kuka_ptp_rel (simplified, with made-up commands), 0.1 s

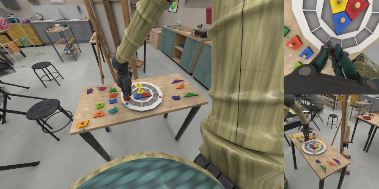R joints 152 7 20 119 -29 -40 106, 622 -109 898, 1 -6 -100, -92 -39 2, 13. Torso joints 495. Base. Head -21 43. Camera 127 -30 1349, 68 -26 -68, -36 -93 0

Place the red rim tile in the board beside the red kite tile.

PTP_REL {A1 0.80, A2 0.34, A3 -2.69, A4 0.71, A5 0.19, A6 -0.01, A7 1.66}
GRIP(0.0)
